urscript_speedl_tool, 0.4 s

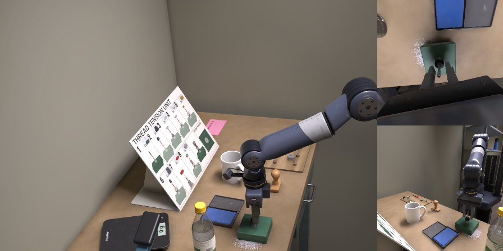R 103 1033 1231, 1 100 -1, 17 1 99, 28. Camera 1103, -5 49 87, 99 10 0

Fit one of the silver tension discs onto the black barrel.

speedl(in_tool([-0.001, 0.001, -0.035, 0.00, 0.00, 0.00]), a=5)
rq_move(182)
